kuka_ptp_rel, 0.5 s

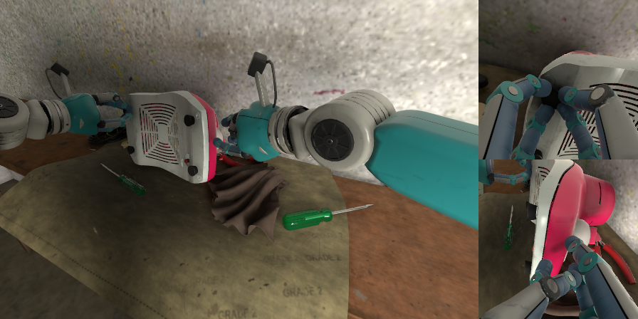R joints 52 1 -59 72 42 -23 137, 476 221 157, 35 87 -34, 57 -49 -66, 0, tips 0 21 112, 18 0 130, 0 25 131, -18 0 130. L joints 1 17 31 98 67 -44 106, 507 500 140, 97 -12 -22, 15 -42 89, 11, tips 0 9 121, 18 0 123, 0 -15 122, -8 0 121. Torso joints 432. Head 26 31. Camera 157 39 327, 77 37 -52, 44 -90 0

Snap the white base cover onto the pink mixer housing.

R: PTP_REL {A1 -6.45, A2 -6.51, A3 1.87, A4 4.29, A5 -14.27, A6 -6.31, A7 5.45}
L: GRIP(0.0)
L: SET_index({index_x 0.0, index_y 0.0, index_z -1.0})
L: SET_middle({middle_x 0.0, middle_y 0.0, middle_z -1.0})
L: SET_ring({ring_x -1.0, ring_y 0.0, ring_z 0.0})
